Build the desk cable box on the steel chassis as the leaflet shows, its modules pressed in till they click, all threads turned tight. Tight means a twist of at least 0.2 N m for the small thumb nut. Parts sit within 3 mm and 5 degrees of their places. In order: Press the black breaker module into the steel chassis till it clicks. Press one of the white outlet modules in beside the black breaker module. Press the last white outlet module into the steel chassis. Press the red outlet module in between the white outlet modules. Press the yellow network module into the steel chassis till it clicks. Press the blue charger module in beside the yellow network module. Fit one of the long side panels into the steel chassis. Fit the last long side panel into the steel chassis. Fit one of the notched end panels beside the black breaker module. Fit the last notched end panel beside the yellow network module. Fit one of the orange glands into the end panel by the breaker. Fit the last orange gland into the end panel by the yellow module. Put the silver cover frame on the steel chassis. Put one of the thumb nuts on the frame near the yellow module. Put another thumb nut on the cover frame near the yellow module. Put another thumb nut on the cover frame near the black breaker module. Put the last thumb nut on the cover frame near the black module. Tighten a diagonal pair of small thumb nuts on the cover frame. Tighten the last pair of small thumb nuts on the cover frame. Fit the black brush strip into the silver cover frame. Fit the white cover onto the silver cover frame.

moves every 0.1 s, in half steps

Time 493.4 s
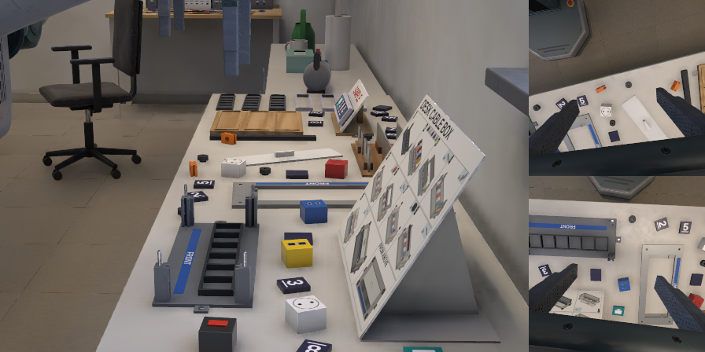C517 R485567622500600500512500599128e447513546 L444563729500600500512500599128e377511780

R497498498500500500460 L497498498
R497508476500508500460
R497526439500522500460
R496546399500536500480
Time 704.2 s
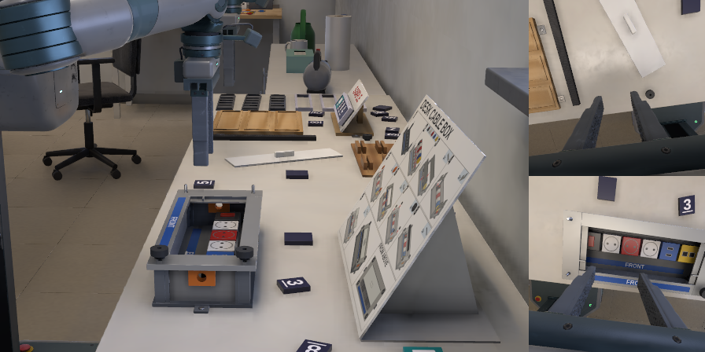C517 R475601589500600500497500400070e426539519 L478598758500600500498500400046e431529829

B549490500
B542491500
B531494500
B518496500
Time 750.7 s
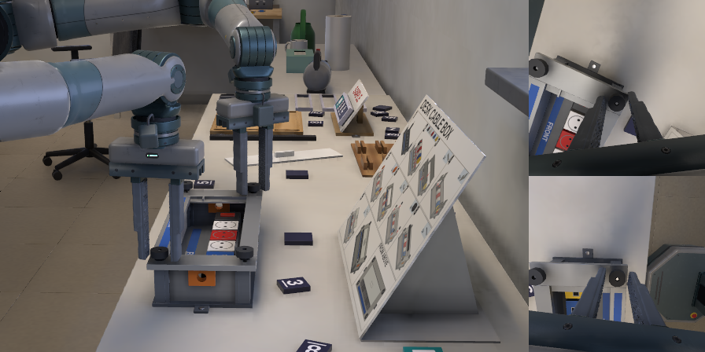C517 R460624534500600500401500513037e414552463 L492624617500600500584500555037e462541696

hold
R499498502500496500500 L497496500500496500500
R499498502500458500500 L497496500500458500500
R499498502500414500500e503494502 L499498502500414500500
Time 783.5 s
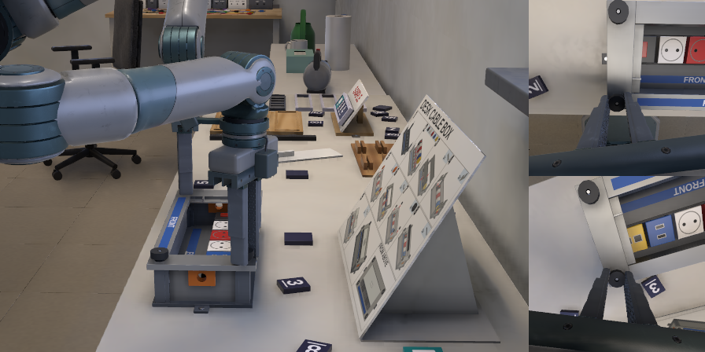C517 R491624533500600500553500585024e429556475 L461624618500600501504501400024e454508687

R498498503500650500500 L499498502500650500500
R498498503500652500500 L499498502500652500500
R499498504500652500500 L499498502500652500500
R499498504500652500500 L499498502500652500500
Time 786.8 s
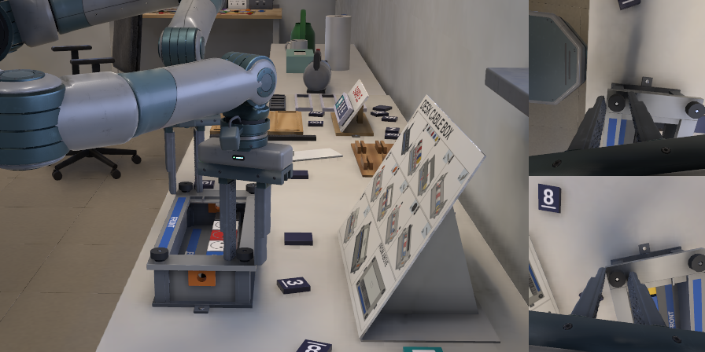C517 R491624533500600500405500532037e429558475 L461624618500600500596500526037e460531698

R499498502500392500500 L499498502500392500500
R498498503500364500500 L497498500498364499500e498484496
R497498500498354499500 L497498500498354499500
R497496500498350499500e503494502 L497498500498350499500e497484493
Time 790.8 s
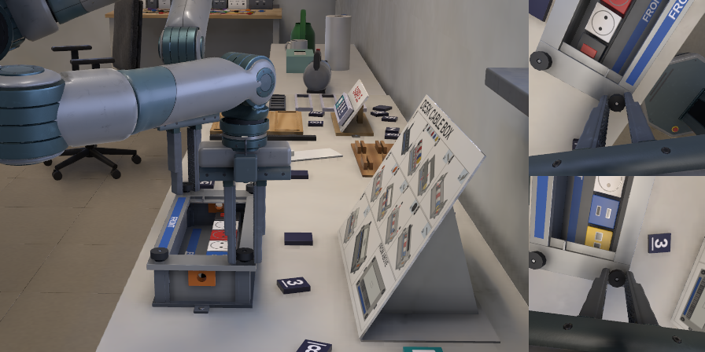C517 R491624533500600500600500507026e429556475 L461624618500600500421500438026e457516692

R499498504500654500500e505500503 L499500502500652500500e506522509
R499498504501654498500 L499500502500652500500
R499498504501654498500 L497500500500652500500
R499498504501654498500 L497500500500652500500
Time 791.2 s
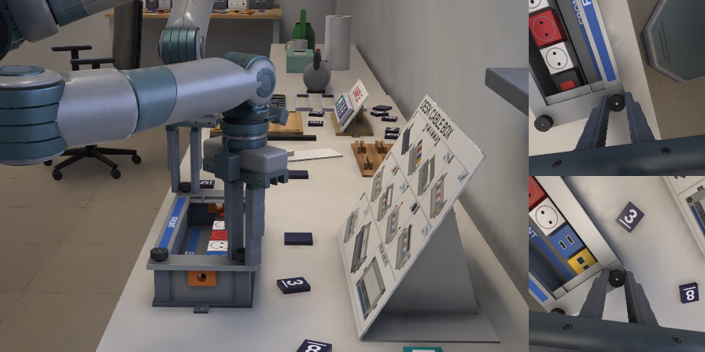C517 R491624533500600500572500431026e429556475 L461624618500600500401500517026e457520694

R500498503500652497500 L497500500500652500500
R500498503498652499500e505500503 L497500500500652500500e507528507
R502498504498654499500 L497500500502652501500
R502498504498654499500 L497500500502652501500
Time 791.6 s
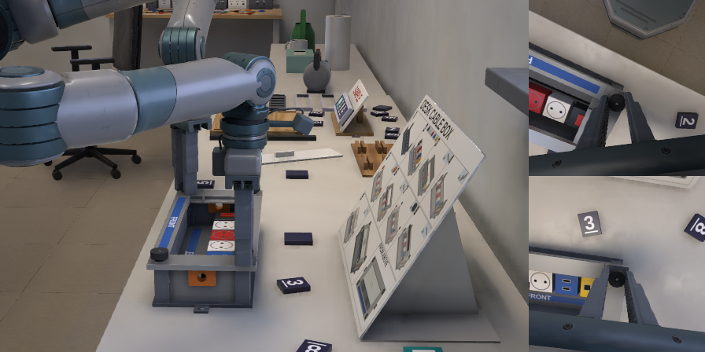C517 R491624533499600500488500401026e429557475 L461624618500600500455500589026e458524696

R500498503498654499500 L497500500500652500500e505522503
R500498503498654499500 L497500500500652500500
R500498503498654499500 L497500500500652500500
R502498501498654499500e505500503 L499500502500652500500e504522505
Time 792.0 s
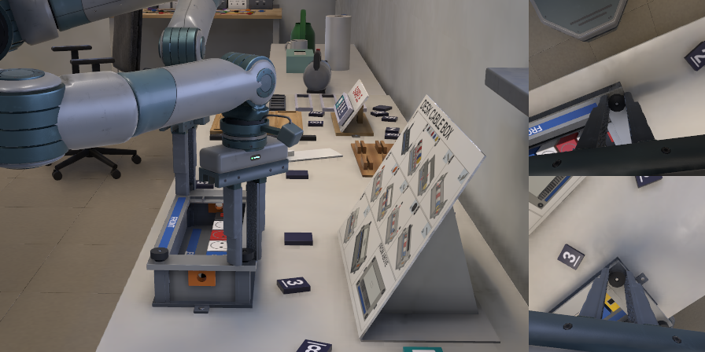C517 R491624533500600500418500442026e429557475 L461624618500600500535500594026e459527697

R502498501498654499500 L499500502500652500500
R502498501498654499500 L499500502501652498500
R499498502498646499500 L499500502501644498500e503516502
R499498502498608499500 L499500502501604498500
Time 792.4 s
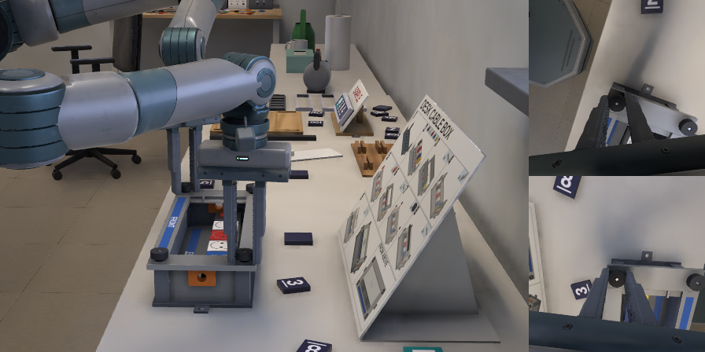C517 R491624533500600500402500520026e429557475 L461624618500600500592500539026e459530698

L499500502501560498500
R499498502
hold
hold
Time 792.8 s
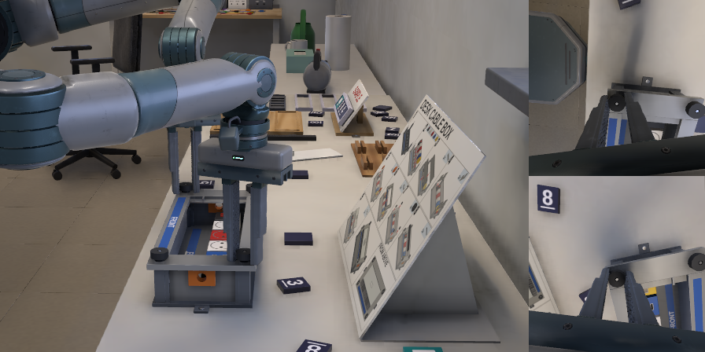C517 R491624533500600500407500537026e429558475 L461624618500600500597500523026e460530698

hold
R499498502500502500511 L499500502500502500511
hold
hold
hold
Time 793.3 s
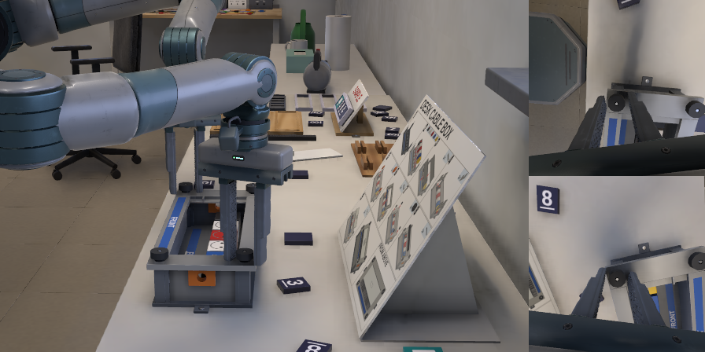C517 R491624533500600500407500537037e429558475 L461624618500600500598500522037e460530698

R499498502500474500500 L496500502500474500500
R499498502500430500500 L496500502500430500500
R499498502500388500500 L499500502500388500500e499490494
R499498502500364500500 L499500502500362500500
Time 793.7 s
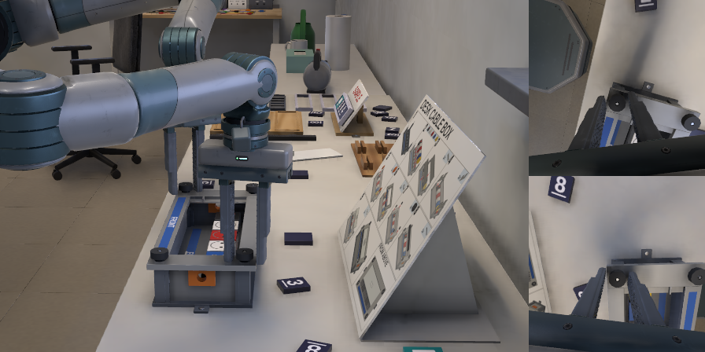C517 R491624533499600500401500510037e429558475 L461624618500600500588500548037e459530698

R497498500500354500500e502492501 L499502502501352498500
R497498500500350500500 L499500502500348500500
R497498500500348500500 L499500502500348500500e497484493
R498498503500348500500 L500500503498348499500
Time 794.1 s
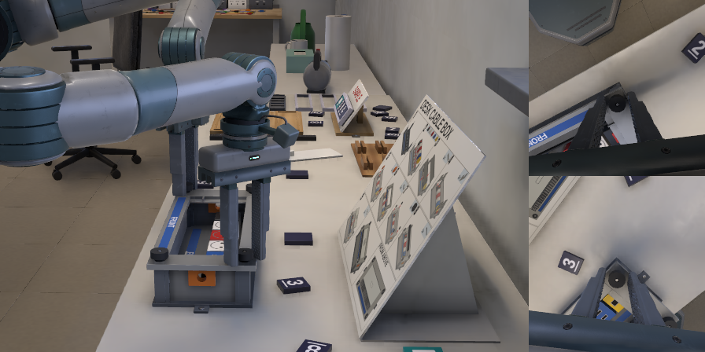C517 R491624533500600500424499435037e429557475 L461624618500600500525500597037e459527697

R499498504500348500500 L499500502500348500500
R499498502500348500500 L499500502500348500500e498484489
R499498502500348500500 L499500502500348500500
R499498502500348500500 L499500502500348500500
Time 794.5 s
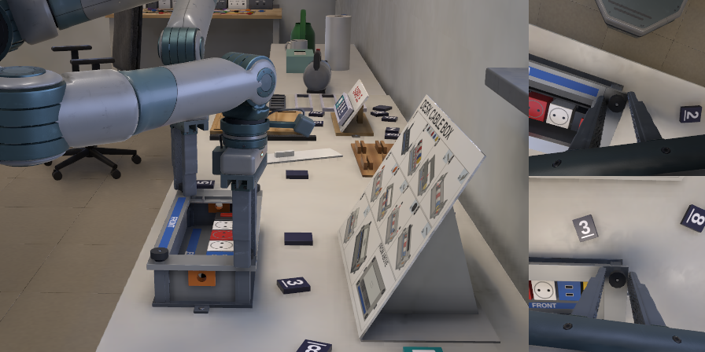C517 R491624533500600499497499400037e430557475 L461624618500600500446500584037e459524696

R499498502500348500500 L500500503498348499500e496480492
R498498503500348500500 L499500502498348499500
R496498502500348500500e500498500 L499500502500348500500
R497498500500348500500 L496500502500348500500
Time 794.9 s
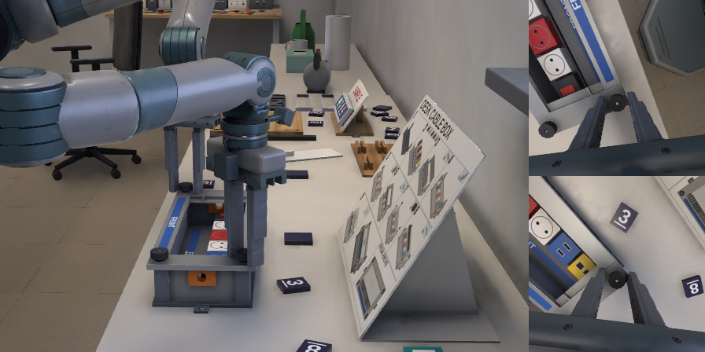C517 R491624534500600500572500430037e429557475 L461624618500600500401500517037e458520695

R497498500500348500500 L497500500500348500500e495474487
R499498502500348500500 L498500503500348500500
R499498502500348500500 L499500502500348500500
R499498502500348500500e503494502 L499500502498348499500
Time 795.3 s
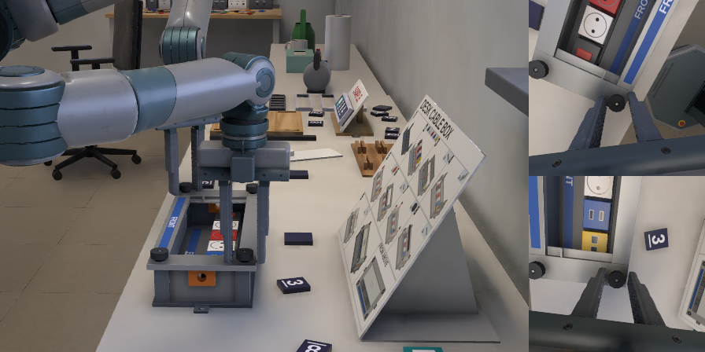C517 R491624533500600500600500506037e429556475 L461624618500600500421500438037e457516692

R499498502500348500500 L499500502501348498500e493472478
R499498502500348500500 L499500502500348500500
R500498500500348500500 L499500502500348500500
R500500500500348500500 L500500500498348499500e491468474
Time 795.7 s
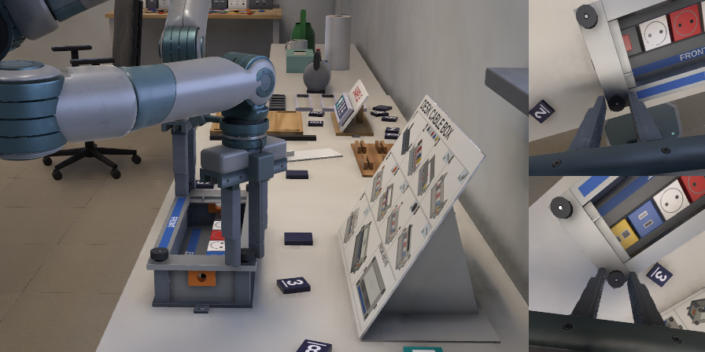C517 R491624533500600500563500578037e429555475 L461624618500600500492500400037e455512690

R499498502498348499500 L499500502500348500500
R499498502498366499500 L499500502500364500500
R499498502498408499500 L496500502500408500500
R499498502500452500463 L499500502501452498463
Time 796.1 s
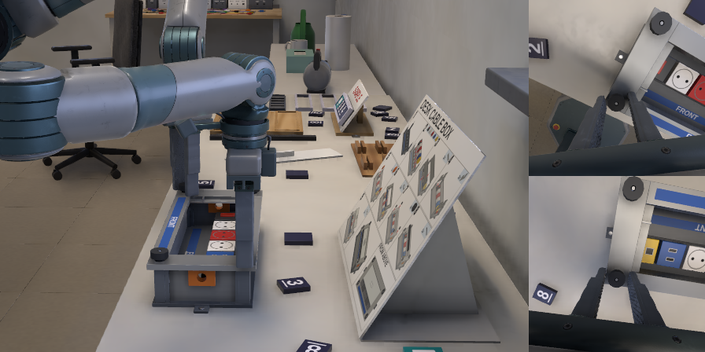C517 R491624533500600500494500600037e429555475 L461624618500600500562500421037e454507686

L498500503500482500500
hold
hold
R498498503500516500500 L499500502500516500500
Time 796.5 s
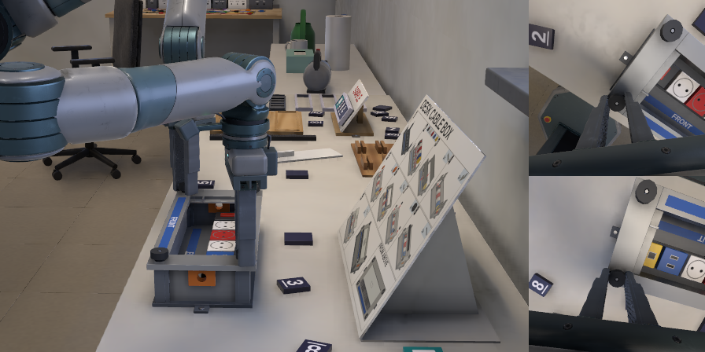C517 R491624533500600500486500599025e429555475 L461624618500600500568500427026e453506686

R498498503500558500500 L499502502500560500500
R498498503500602500500 L499502502500602500500e511528515
R498498503500632500500 L499502502500634500500
R498498503500644500500 L499502502500646500500
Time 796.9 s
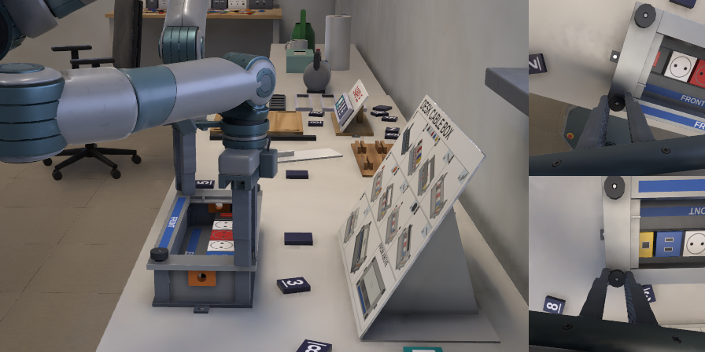C517 R491624533500600500528500596025e429556475 L461624618500600500532500405026e454509688

R498500503500650500500 L499502502500650500500
R498500503500650500500e505500503 L499502502500652500500e512538521
R498500503500652500500 L499502502500652500500
R498500503500650500500 L499502502500652500500
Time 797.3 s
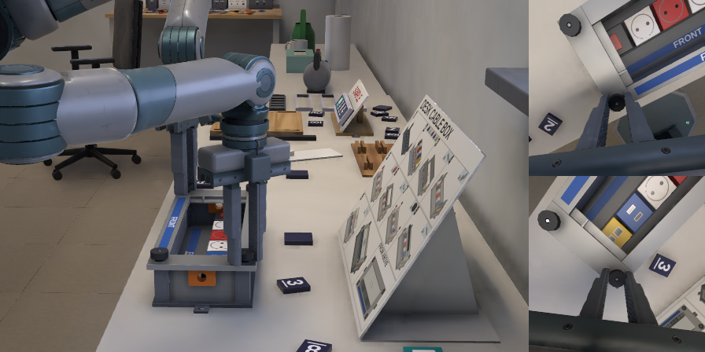C517 R491624533500600500589500546025e429556475 L461624618501600500454501411025e456514691

R499500504500652500500 L499502502500652500500e510534514
R499500504500652500500 L499502502500652500500
R500500503500652500500 L499502502502654501500
R500500503500650500500 L499502502502654501500e509532509
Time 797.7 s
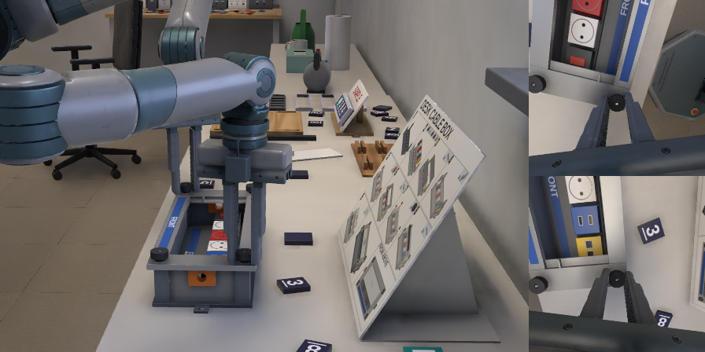C517 R491624533500600500594500465024e429556475 L461624618501600500404501474025e457519694

R500500503500650500500e502500501 L499502502500652500500
R500500503500650500500 L499502502500652500500
R500500503498650499500 L499502502500652500500e506526509
R500500503498652499500 L499502502500652500500
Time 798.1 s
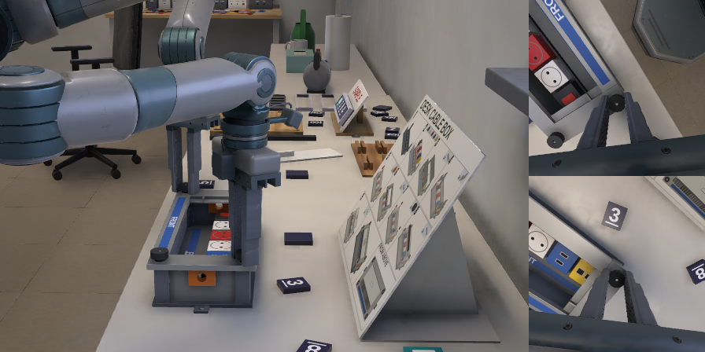C517 R491624533500600500539500408024e429556475 L461624618501600500415500553024e458523695

R499500502498652499500 L499502502500652500500
R499500502498652499500 L499502502500652500500e505524506
R499500502498650499500 L499502502502652501500
R500500503498650499500 L499502502502652501500
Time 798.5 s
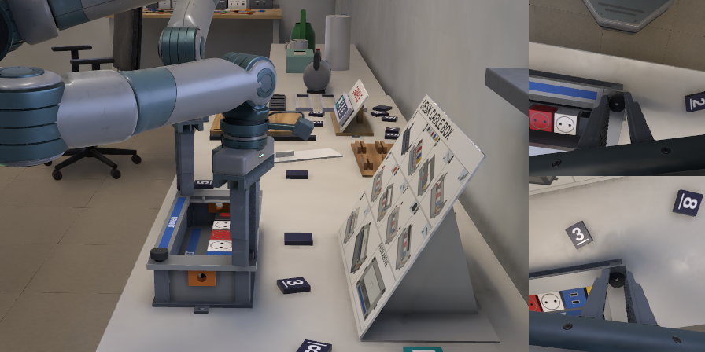C517 R491624533500600500459500409024e429557475 L461624618500600500481500598024e459526697

R500500503498650499500 L499502502501652498500e505522503
R500500503498634499500 L499502502501636498500
R500500503500592500500 L499502502500594500500
hold
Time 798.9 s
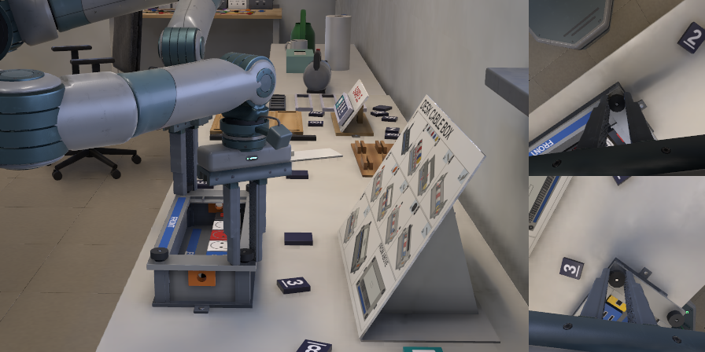C517 R491624533500600500409500460024e429558475 L461624618500600500551500586024e459528698

R500500503500520500500
hold
hold
hold
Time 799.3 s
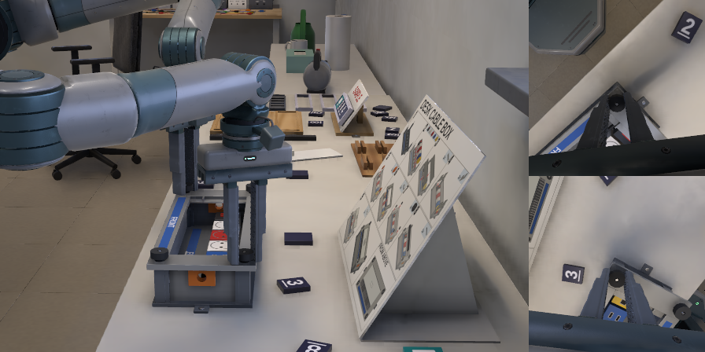C517 R491624533500600500406500467024e429558475 L461624618500600500558500582024e459529698

R500500503500536500500e502494501 L499502502500538500500
R500500503500570500500 L499502502500572500500
R500500503498600499500 L499502502500602500500e503512500
R500500503498606499500 L499502502500608500500
